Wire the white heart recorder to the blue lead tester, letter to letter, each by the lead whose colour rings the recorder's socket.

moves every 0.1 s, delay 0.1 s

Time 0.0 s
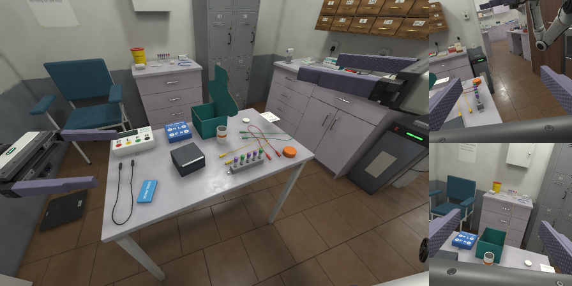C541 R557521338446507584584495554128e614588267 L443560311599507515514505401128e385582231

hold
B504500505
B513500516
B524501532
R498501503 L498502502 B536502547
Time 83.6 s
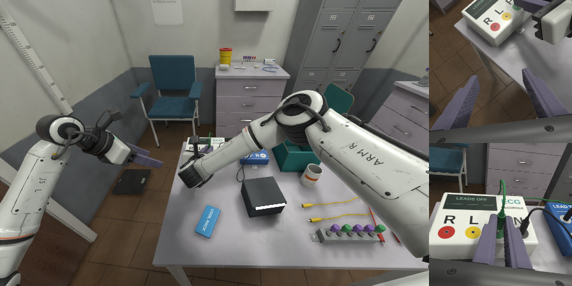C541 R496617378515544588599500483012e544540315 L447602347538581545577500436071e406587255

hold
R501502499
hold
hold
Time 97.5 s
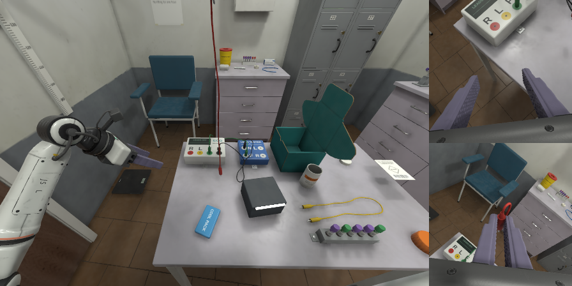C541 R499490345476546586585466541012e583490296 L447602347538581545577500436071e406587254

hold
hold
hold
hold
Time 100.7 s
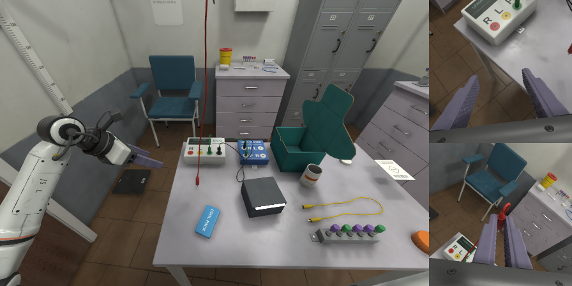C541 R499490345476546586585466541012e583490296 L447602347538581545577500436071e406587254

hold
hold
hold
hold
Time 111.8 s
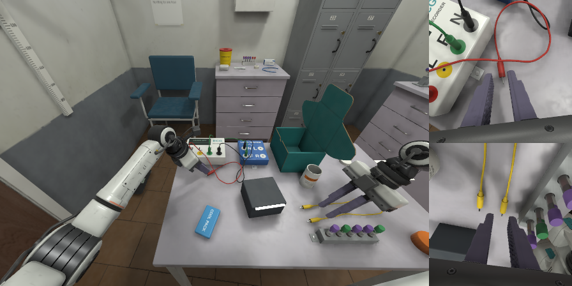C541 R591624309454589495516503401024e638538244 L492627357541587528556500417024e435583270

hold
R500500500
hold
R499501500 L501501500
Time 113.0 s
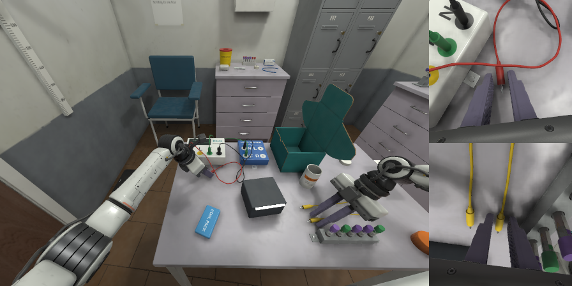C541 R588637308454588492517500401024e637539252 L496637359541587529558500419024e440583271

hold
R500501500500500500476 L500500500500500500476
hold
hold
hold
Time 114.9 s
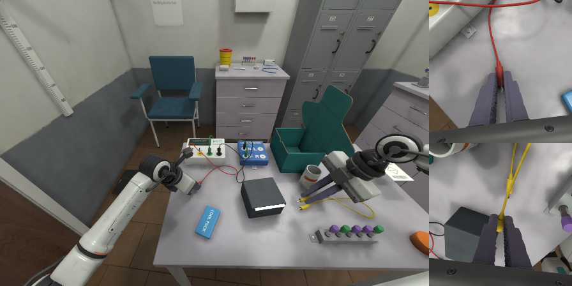C541 R574616319466593512525521406012e638539249 L484637344532587539577500436012e428598254

R454474528517495494500
R453479529516495493500 L500499499
R451484530515495492500 L497494498
R450489530515495491500 L493486498500501500514
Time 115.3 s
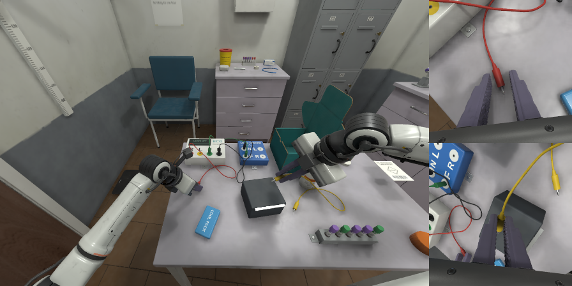C541 R554606332474591532536540416012e634539264 L484637343532586539577500436030e428598254

R450494529515495489500 L482475497501501499500
R450497529514494488500e451496562 L471466497501500499516e488497499
R449498529514492485500e441494559 L462461499501500498500e475491499
R450497529516491482500e432496553 L456462500502500498510e467486499
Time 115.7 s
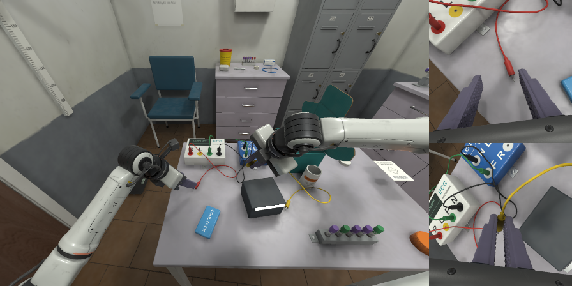C541 R532603345487586550552549430012e617538293 L474624342533585540577500436060e423597253

R452494529517489478500e426495544 L451463501503500498500e469486497
R454491530518487474500e423493534 L451465502503500498500e473486497
R455493532517486472500e423494524 L453469503502500498500e476486498
R454499534515485473500e426498514 L459473504502501498500e480487498
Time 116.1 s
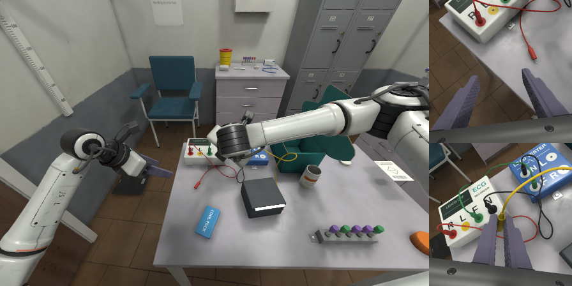C541 R510600359505571570579540453012e585535313 L453608343536583544577501436070e409591252

R455507535513486475500e431504506 L470481503e487490499
R458515533512488476500 L481489502501500499500
R465524528509489479500 L492496501
R473529522506491484500 L498499500
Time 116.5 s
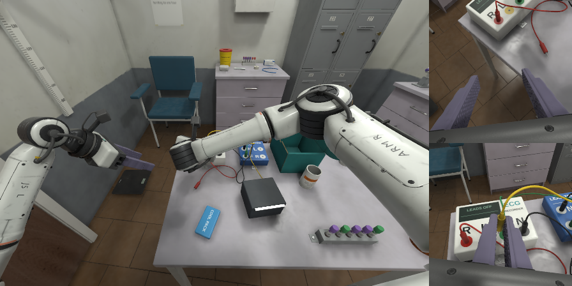C541 R493603373514555583595516473012e553537316 L441601344538581545576500436070e403587251

R486526513503494490500
R495520506501497495500
R500511502
R501505500499499499500
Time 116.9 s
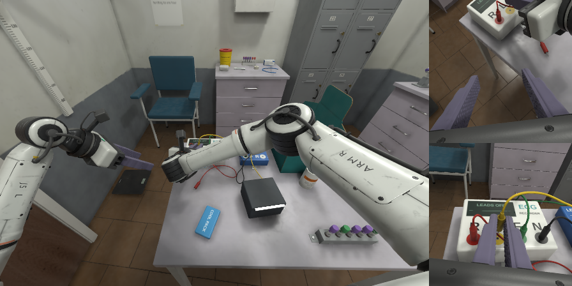C541 R485614379515546587598501483012e540545313 L441601344538581545577500436070e402587251

hold
hold
R501500507
R502501512501500500500
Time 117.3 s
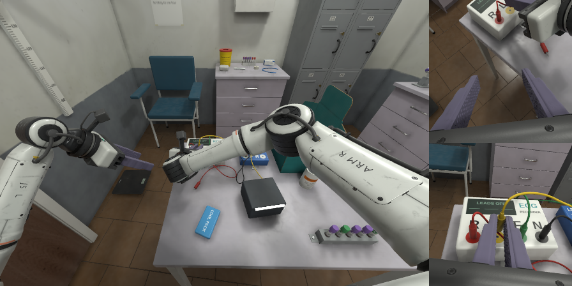C541 R485615380515547587599500483012e540546313 L441601344538581545577500436070e402587251

R500505512
R498508508
R497505499
R497502490
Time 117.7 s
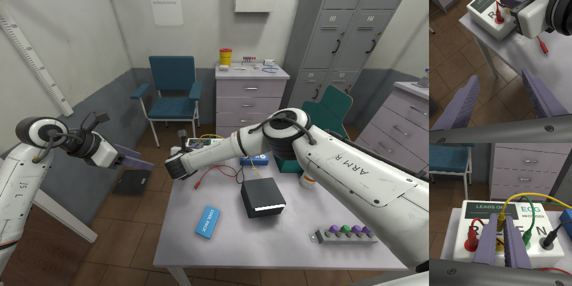C541 R485617384515546588599500483012e539548313 L441601344538581545577500436070e402587251

R494501483
R493501482
R498500490
R505500501
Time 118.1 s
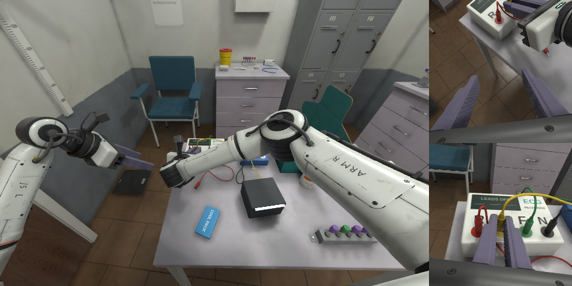C541 R483617377514546588599500484012e538548312 L441601344538581545577500436070e402587251

R507500506
R506500506
hold
hold
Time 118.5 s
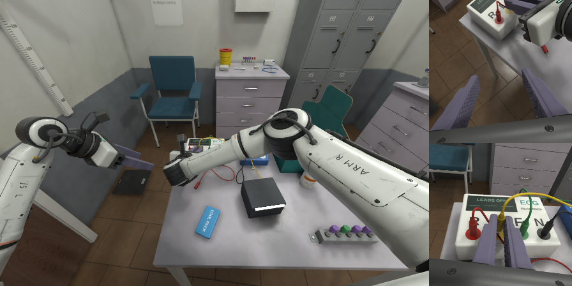C541 R485617379515546588599500483012e540548313 L441601344538581545577500436070e402587251

hold
R500502500
R500504500
R500505500
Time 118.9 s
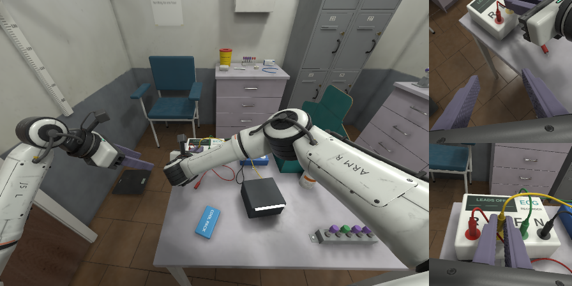C541 R485618379515546588599500483012e540548313 L441601344538581545577500436070e402587251

R500504499
R500503499
hold
hold
R501506500498500500500
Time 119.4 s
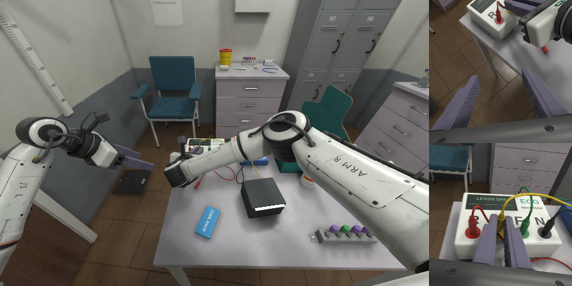C541 R485618379515545588599500483012e539549313 L441601344538581545577500436070e402587251

R501510500e496501499
R501513500497500500500e497503499
R501514500496500500500
R501519500
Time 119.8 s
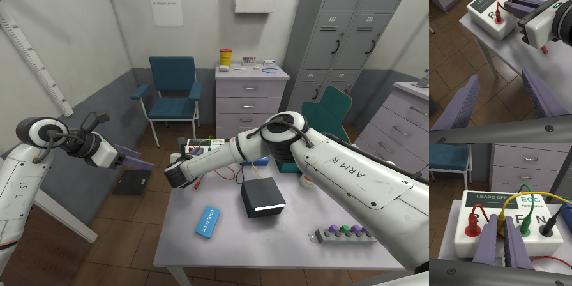C540 R485620380515546587599500483012e538549313 L441601344538581545577500436070e402587252

R501521499495500501500
R501519499
hold
hold
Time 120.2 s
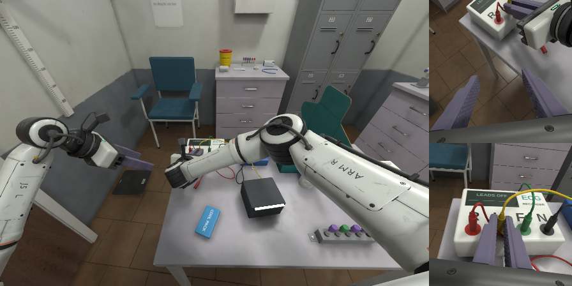C540 R485621380515546587599500483012e538551313 L441601344538581545577500436070e402587252

R501512499497500500500
R501505500498500500500
R501502500498500500500
R501500500499500500513
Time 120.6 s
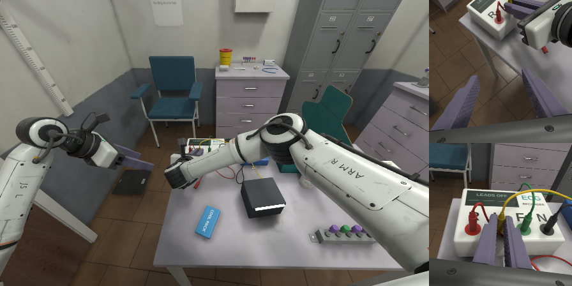C541 R485621379515546587599500483012e538550312 L441601344538581545577500436070e402587251

R501499500
hold
hold
hold
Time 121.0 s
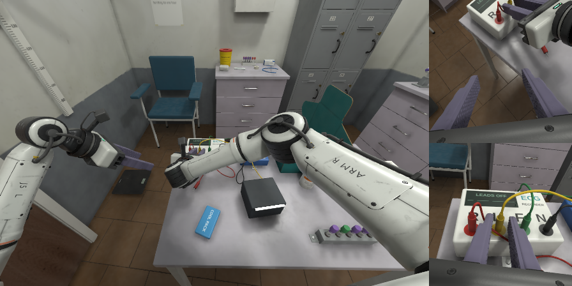C541 R486621379515546587599500483025e539550312 L441601344538581545577500436070e402587251

hold
hold
hold
hold
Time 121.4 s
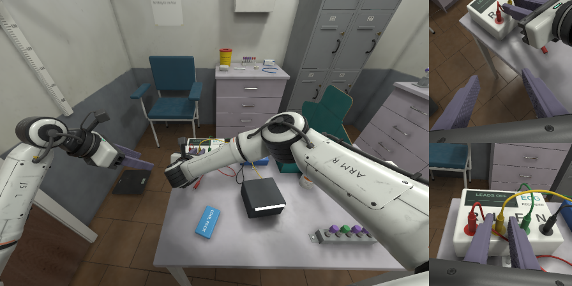C541 R486621379515547587599500483025e539550312 L441601344538581545577500436070e402587251

R499496495
R500491489498500499500
R504483480495499498500
R510477473493499497500
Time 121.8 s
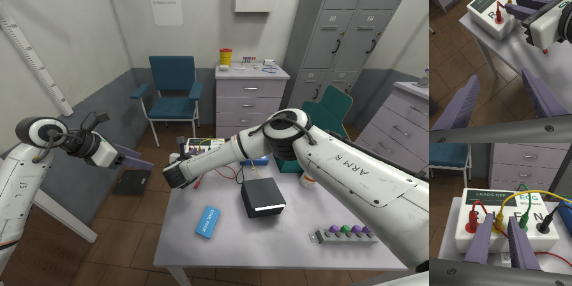C541 R486618376515548586599499483025e539548313 L441601344538581545577500436070e402587251

R523476471488498496500e529469508 Le500500501
R536480472484498495497e542467507
R547488478481498495500e551472504
R554498484478497494500
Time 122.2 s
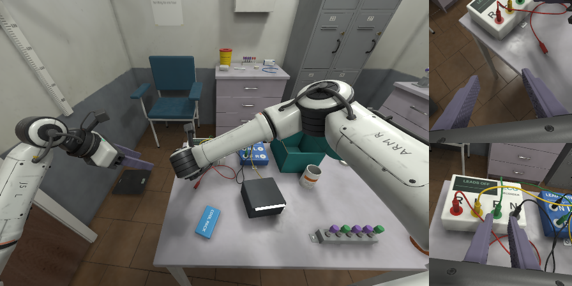C541 R497608363515564576599490489025e552535316 L441601344538581545577500436070e402587251

R556509488476497495500
R556515490475497496500
R556514490476496497500
R555510489478496499500
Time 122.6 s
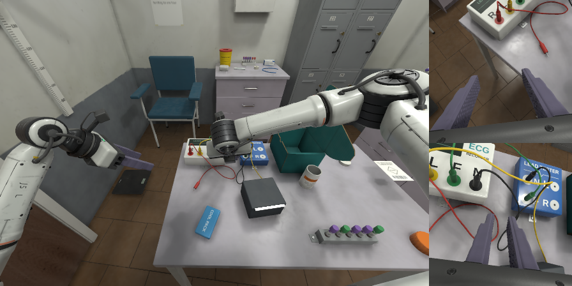C541 R519611358517583553598482498022e578530314 L441601344538581545577500436070e402587251

R555508488479496500500e547499481
R554507489479496500500e539499481
R548512488477496502500
R539520487475496504500
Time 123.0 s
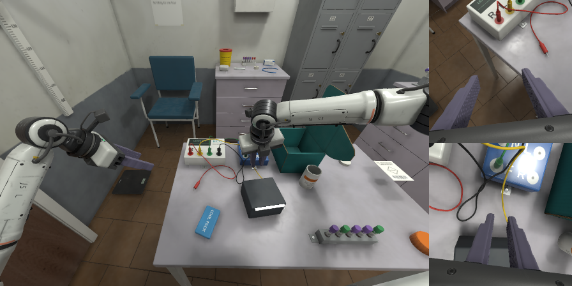C541 R546616353514597520598484511022e599529306 L441601344538581545577500436070e402587251

R526525488475496504500
R514526491478496504500
R505520494484497504500
R501512496490499503500
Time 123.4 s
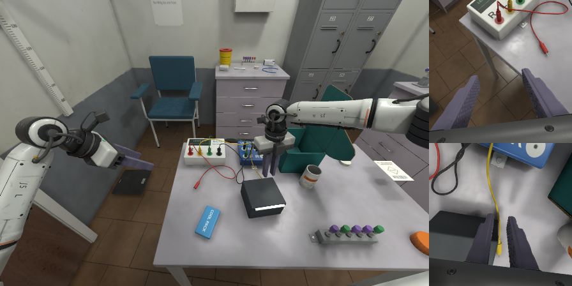C541 R556626348506599485598497520022e601535305 L441601344538581545577500436070e402587251

R500506498
hold
hold
R500500500500500500500
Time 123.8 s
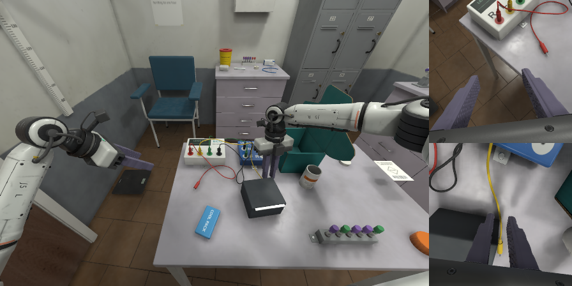C541 R556629347504598480598500521022e599538306 L441601344538581545577500436070e402587251

hold
R500500500500499500497
R499504500500498500500
R498510500500496500500
R498517500500495500500
